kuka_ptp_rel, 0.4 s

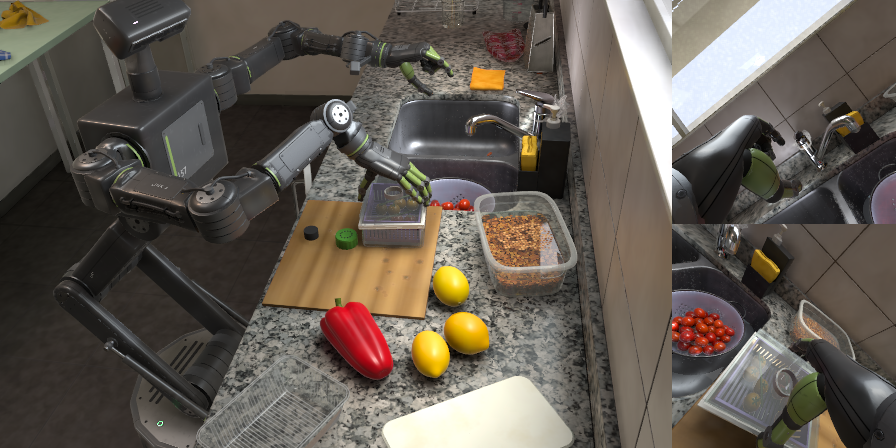R joints 92 14 -79 86 -122 80 -122, 566 33 80, 5 1 -100, 97 24 5, 96, tips 16 -21 118, 21 115 118, 4 114 121, -13 114 117, -28 105 102. L joints 92 85 -83 116 30 -38 65, 559 399 178, 70 3 -71, -71 -4 -71, 36, tips 15 -11 124, 15 -82 125, 6 -43 74, -10 -40 66, -22 -39 59. Torso joints 337. Base. Camera 969 -1084 859, -36 74 -58, 92 38 -8

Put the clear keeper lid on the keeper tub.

R: PTP_REL {A1 -0.63, A2 0.19, A3 0.52, A4 -1.74, A5 1.66, A6 -0.75, A7 -1.50}
R: GRIP(95.9)
L: GRIP(36.3)
